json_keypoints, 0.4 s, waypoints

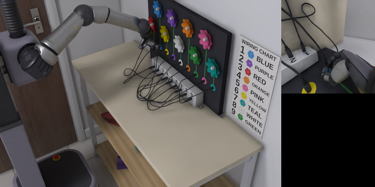R 682 -74 121, 62 -29 -73, 0 93 -38, 3, tips 15 27 90, 15 47 92, 6 38 53, -8 37 47. Base. Camera -100 -1367 1013, 36 70 -62, 87 -50 -6
{"arm": {"points": [607.7, -38.8, 208.3, 681.7, -84.6, 124.8, 681.6, -63.6, 116.4], "thumb": [14.7, 27.3, 90.0], "index": [15.4, 47.5, 91.5], "middle": [5.7, 37.5, 52.8], "ring": [-8.2, 36.7, 47.2]}, "base": [0.0, 0.0, 0.000]}

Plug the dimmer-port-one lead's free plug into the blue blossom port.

{"arm": {"points": [608.6, -39.0, 208.4, 682.6, -83.6, 124.5, 682.6, -65.0, 117.0], "thumb": [15.7, 37.3, 85.0], "index": [17.4, 38.0, 86.0], "middle": [5.7, 37.5, 53.3], "ring": [-8.2, 36.6, 47.2]}}
